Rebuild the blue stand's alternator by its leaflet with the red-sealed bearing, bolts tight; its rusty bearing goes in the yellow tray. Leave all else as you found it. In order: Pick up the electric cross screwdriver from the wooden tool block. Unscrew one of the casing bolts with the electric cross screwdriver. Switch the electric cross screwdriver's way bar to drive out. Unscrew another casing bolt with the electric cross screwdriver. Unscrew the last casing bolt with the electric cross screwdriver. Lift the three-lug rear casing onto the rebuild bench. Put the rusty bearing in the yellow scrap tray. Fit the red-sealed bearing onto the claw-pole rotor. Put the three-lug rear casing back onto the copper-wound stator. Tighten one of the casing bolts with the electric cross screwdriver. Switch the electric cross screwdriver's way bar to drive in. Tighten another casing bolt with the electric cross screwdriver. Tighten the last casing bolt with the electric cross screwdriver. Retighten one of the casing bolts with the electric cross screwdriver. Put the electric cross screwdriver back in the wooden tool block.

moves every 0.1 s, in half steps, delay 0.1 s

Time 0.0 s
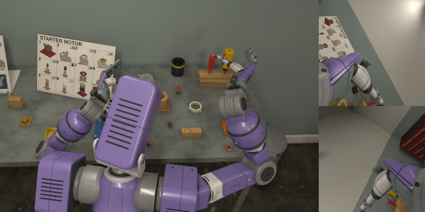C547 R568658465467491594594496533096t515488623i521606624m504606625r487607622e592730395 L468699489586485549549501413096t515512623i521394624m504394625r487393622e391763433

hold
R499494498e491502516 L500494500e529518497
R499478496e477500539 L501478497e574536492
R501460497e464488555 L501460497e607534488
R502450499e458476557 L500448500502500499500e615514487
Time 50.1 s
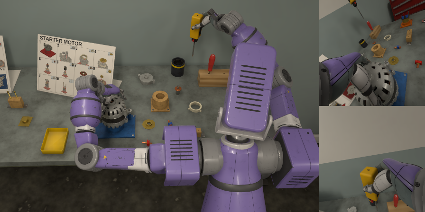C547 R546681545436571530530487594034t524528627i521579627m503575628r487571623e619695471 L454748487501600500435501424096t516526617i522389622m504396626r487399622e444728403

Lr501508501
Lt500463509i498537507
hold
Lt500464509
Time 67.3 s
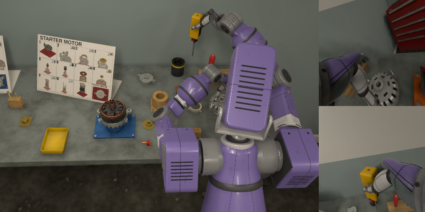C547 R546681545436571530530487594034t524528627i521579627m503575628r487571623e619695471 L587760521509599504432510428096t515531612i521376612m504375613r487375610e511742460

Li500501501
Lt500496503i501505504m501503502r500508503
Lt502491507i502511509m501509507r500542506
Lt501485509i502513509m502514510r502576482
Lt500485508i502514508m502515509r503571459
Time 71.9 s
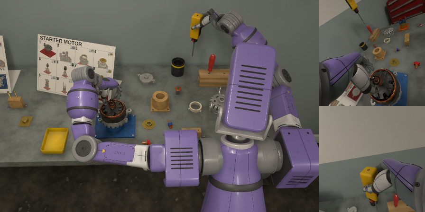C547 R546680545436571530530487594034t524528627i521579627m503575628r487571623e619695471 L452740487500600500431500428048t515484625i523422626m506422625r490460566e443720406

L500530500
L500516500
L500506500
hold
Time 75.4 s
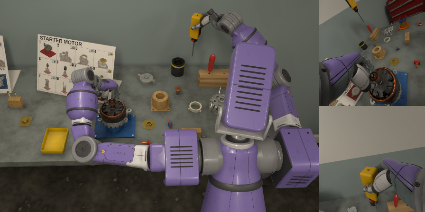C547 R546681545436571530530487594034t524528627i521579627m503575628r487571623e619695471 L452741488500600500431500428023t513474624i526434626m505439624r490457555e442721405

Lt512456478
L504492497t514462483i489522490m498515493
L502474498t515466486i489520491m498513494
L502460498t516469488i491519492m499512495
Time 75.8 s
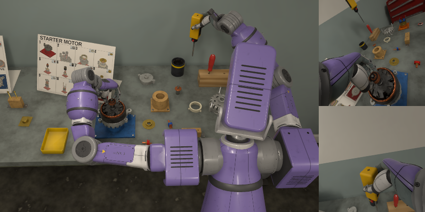C547 R546681545436571530530487594034t524528627i521579627m503575628r487571623e619695471 L452740488500600500431500428022t509473624i526435625m506438624r490457555e443720406

L502454498t512471489i497519493m500509496
L504464497t506472490i498518494m500505498
Lt498480494i499515496m500499501
L500496500t496483495m501498501
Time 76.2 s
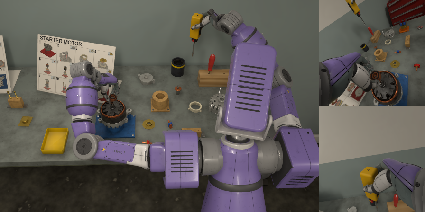C547 R546680545436571530530487594034t524528627i521579627m503575628r487571623e619695471 L452733487500600500431500428022t522474624i523432626m506442623r490457555e443719409

Lt496484496i499518495
Lt498485496
L498486498500492500500t499485496m500502499
L491464496500478500500i497516495
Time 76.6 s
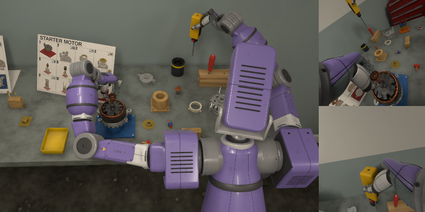C547 R546681545436571530530487594034t524528627i521579627m503575628r487571623e619695471 L452732487500600500431500428024t517475624i524432626m506439624r490457555e443719409

L474466491500468500500
L453500481500464500500t502484496e484454432
L438528476500464500500
L434538475500464500500e493368399
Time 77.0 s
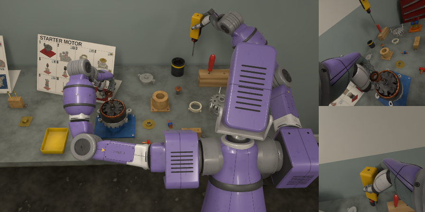C547 R546681546436571530530487594034t524528627i521579627m503575628r487571623e619695471 L447728486500600500446500416024t516475624i524432626m506439624r490457555e441714403

L432538477502464502500t502480494i498517495m500503499e505376427
L425540473502462502500t503477493i497518494m500504498e511416447
L427542472502464500500e509456465
L427542472500464500500t502480494m500502499e507472476
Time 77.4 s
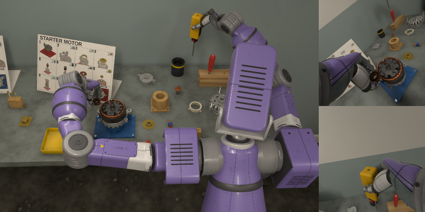C547 R546680545436571530530487594034t524528627i521579627m503575628r487571623e619695471 L433736481500600500469500405024t516475624i524433626m506439624r490457555e441693388

L427540472500462500500t502483495i498516495m500501500
L427544472500462500500t501483496
L429542474500464502500t501481495i498517495
L429542474500464502500t502479494i498518494m501503499
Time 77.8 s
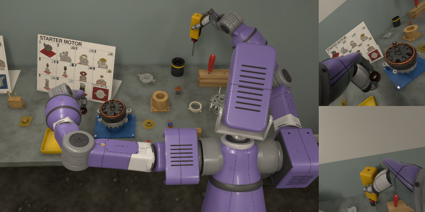C547 R546680545436571530530487594034t524528627i521579627m503575628r487571623e619695471 L418745475501600500495500400024t516475624i523432626m506439624r490457555e442689384

L429542474500464500500t502477493m500504499
L429542474500464500500
L431542473498464502500
L431542473498464502500
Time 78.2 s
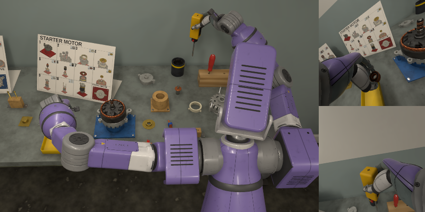C547 R546681545436571530530487594034t524528627i521579627m503575628r487571623e619695471 L402755469501600500524500403024t515475624i524433626m506439624r490457555e442690384

L431542473500464500500
L434540477500466500500
L445532481500472502500
L467520488500482502500
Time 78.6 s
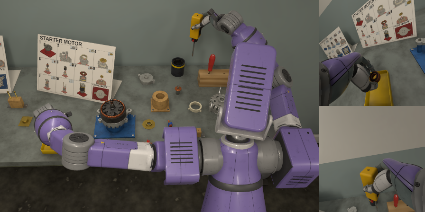C547 R546680545436571530530487594034t524528627i521579627m503575628r487571623e619695471 L389762465501600500545500411024t514475624i524433626m506439625r490457555e441693386

L487506495
Lt503484496i498516495m501501499
Li498515496m501500500
hold
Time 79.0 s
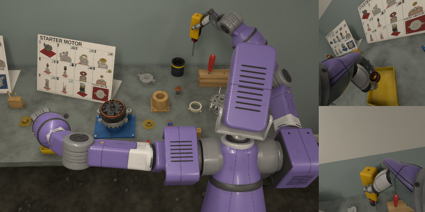C547 R546680545436571530530487594034t524528627i521579627m503575628r487571623e619695471 L385765463500600500552500415024t514475624i524433626m506439625r490457555e441694387

Lt503485496
L502512500
L504536497
L503554495
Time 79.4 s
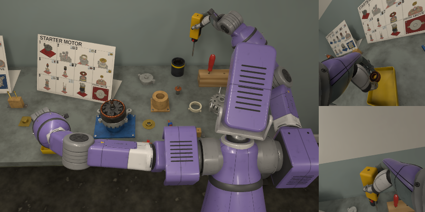C547 R546680545436571530530487594034t524528627i521579627m503575628r487571623e619695471 L385766463500600500552500414025t515475624i524432626m506438625r490457555e441695388

L501558496
L502550498
L502540498
L502532498
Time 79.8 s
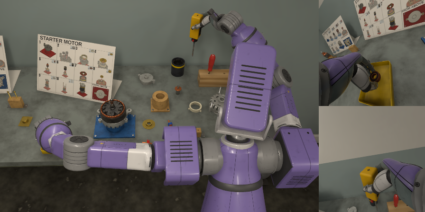C547 R546681545436571530530487594034t524528627i521579627m503575628r487571623e619695471 L385777463500600500552500414025t515475624i524432626m506438625r490457555e440699389

L500524498
L502516500
hold
hold
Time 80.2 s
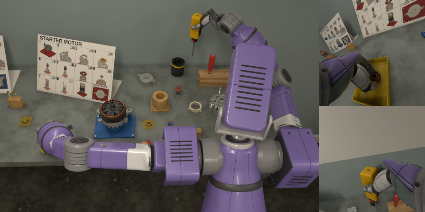C547 R546681545436571530530487594034t524528627i521579627m503575628r487571623e619695471 L385782462500600500552500414025t515475624i524432626m506438625r490457555e440702390

hold
hold
Lt501492499i499509498
Lt500499500i500501500m500501500
Lt500501500i500499500m500499500
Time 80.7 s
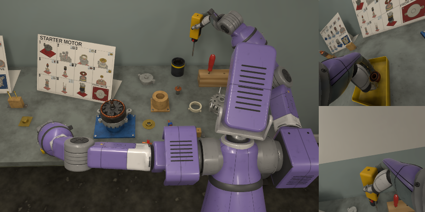C547 R546680545436571530530487594034t524528627i521579627m503575628r487571623e619695471 L386782462500600500552500414025t515475624i524432626m506438625r490457555e440702390

Lt500501500i500498500m500498500
Lt500501500i499498500m500497500
Lt500502500i500497500m500497500
Lt500505499i500494499m500491500r500501503
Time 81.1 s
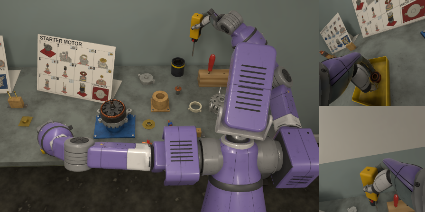C547 R546680545436571530530487594034t524528627i521579627m503575628r487571623e619695471 L386782462500600500552500414030t515478624i524430626m506436625r490457555e440702390

Lt500504500i500496499m500491500r500503506
Lt500501500r500502508
Lr500502506
Li500501500r500500505
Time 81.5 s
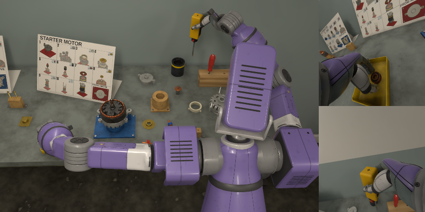C547 R546680545436571530530487594034t524528627i521579627m503575628r487571623e619695471 L386782463500600500552500414040t515481624i524425625m507427625r490460561e440702390

hold
hold
L500468500t500505500i500495500m500495500
L500436500
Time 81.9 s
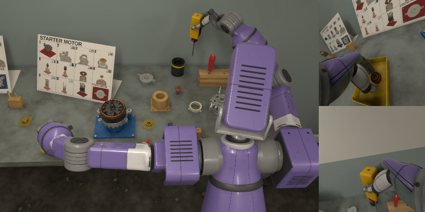C547 R546680545436571530530487594034t524528627i521579627m503575628r487571623e619695471 L386782463500600500552500414039t515480624i524426625m507426625r490460566e440702390

L504416501500504500500t500505500i500495500
L515420505500512500500m500498500
L529420512500522500500
L540424516500530498500
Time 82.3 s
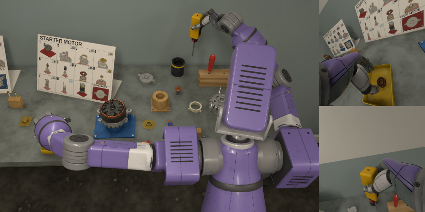C547 R546680545436571530530487594034t524528627i521579627m503575628r487571623e619695471 L387768463500600500549500413050t515485624i524421625m507421625r490460566e441694387

L547426519500534498500
L551428520500538500500
L555436521500538500500
L558442525500540498500
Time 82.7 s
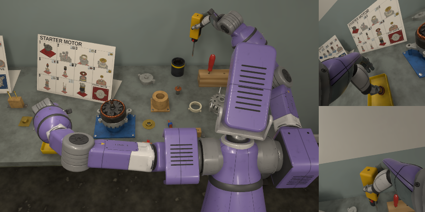C547 R546681545436571530530487594034t524528627i521579627m503575628r487571623e619695471 L396752467499600500527500404050t515486624i524421625m507421625r490460566e442690383

L563450526500540498500e501498504
L565458527500538498500
L569464528500538500500
L572470530500538498500
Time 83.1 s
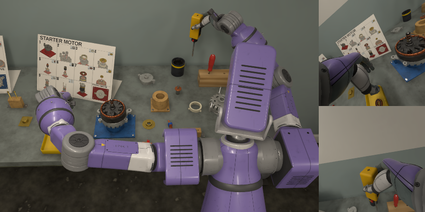C547 R546681545436571530530487594034t524528627i521579627m503575628r487571623e619695471 L409742472500600500499500400050t515486624i524421625m507421625r490460566e442689384

L574474532500540498500
L574476532500540498500
L572474530500538500500
L574474530500540500500
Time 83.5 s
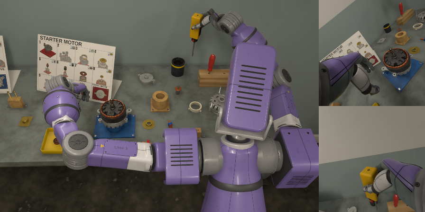C547 R546680545436571530530487594034t524528627i521579627m503575628r487571623e619695471 L424736478500600500472500404050t515486624i524421625m507421625r490460566e441694388

L571476528500538498500e497610574
L571478528500536498500e508602586
L578476531502536500500
L585480527500534500500
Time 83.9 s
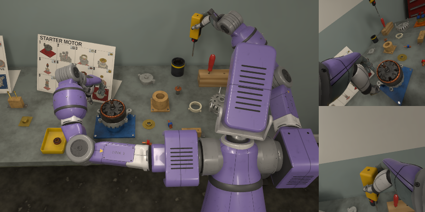C547 R546681545436571530530487594034t524528627i521579627m503575628r487571623e619695471 L438731484500600500447500415050t515486624i524421625m507421625r490460566e441712401

L588490522500530500500
L592496520500528500500
L599504516500526500500
L602510511500522498500
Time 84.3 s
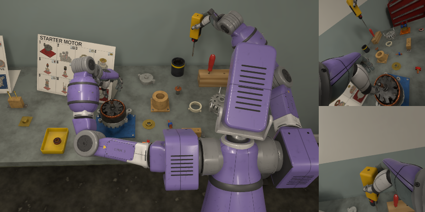C547 R546680545436571530530487594034t524528627i521579627m503575628r487571623e619695471 L456728489500600500430500429050t515486624i524421625m507421625r490460566e444719412

L604514509500520498500
L608516510500520498500
L608516510500518500500
L608518508500518500500
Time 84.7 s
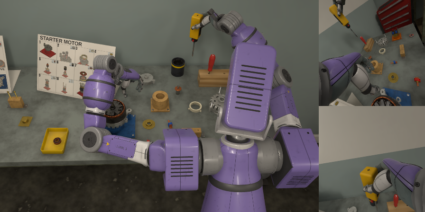C547 R546680545436571530530487594034t524528627i521579627m503575628r487571623e619695471 L481731491500600500419500442050t515486624i524421625m507421625r490460566e449725422

L610518508500520498500
L608516506500520498500
L606518500500520498500
L603520493502520500500
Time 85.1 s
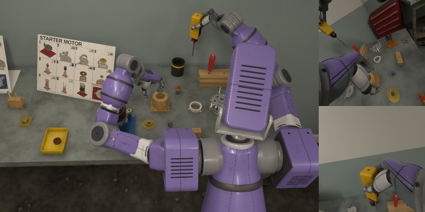C547 R546680545436571530530487594034t524528627i521579627m503575628r487571623e619695471 L500734493500600499412499452050t515486624i524421625m507421625r490460566e454729430

L601524483502522500500
L599528477500522498500
L600530469500524498500
L599530465500524498500
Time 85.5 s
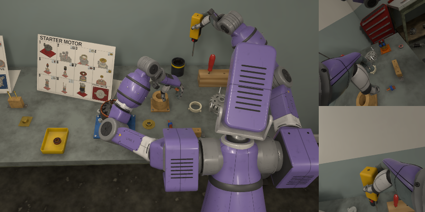C547 R546680545436571530530487594034t524528627i521579627m503575628r487571623e619695471 L521739490500600500406500466050t515486624i524421625m507421625r490460566e462734438

L598532461500524500500
L598532459500524500500
L595532458500526500500
L593530458500524498500
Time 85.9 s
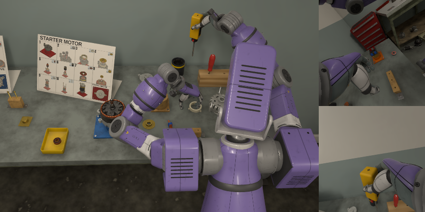C547 R546680545436571530530487594034t524528627i521579627m503575628r487571623e619695471 L542746482499600500402499483050t515486624i524421625m507421625r490460566e471739444

L595534456500524498500
L591538457500524498500
L586542453500524500500
L582546450500522500500
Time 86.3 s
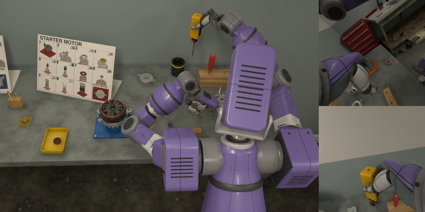C547 R546680545436571530530487594034t524528627i521579627m503575628r487571623e619695471 L561753473500600500400500500050t515486624i524421625m507421625r490460566e482745449

L578550445500520500500
L576554441502520498500
L570554443502518498500
L561550449500516498500
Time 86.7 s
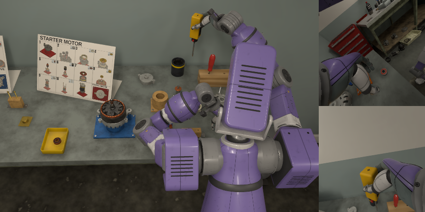C547 R546680545436571530530487594034t524528627i521579627m503575628r487571623e619695471 L577763462500600500401500515050t515486624i524421625m507421625r490460566e493751450

L542534465500512500500
L521516483500506500500
L505504495
hold
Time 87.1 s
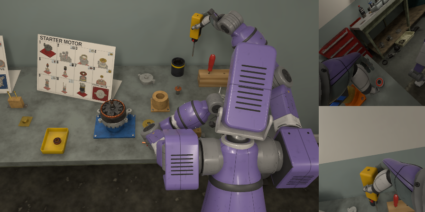C547 R546680545436571530530487594034t524528627i521579627m503575628r487571623e619695471 L586770455500600500403500524050t515486624i524421625m507421625r490460566e500756449

L500500500
hold
L500502502
L502520502
L502540502
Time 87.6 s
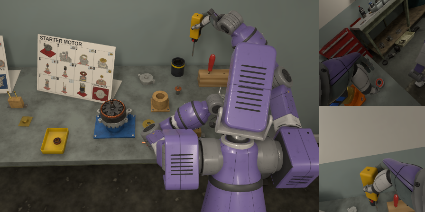C547 R546680545436571530530487594034t524528627i521579627m503575628r487571623e619695471 L586772455500600500403500524050t515486624i524421625m507421625r490460566e500756448

L502548502
L502540500
L502530500
L500524500
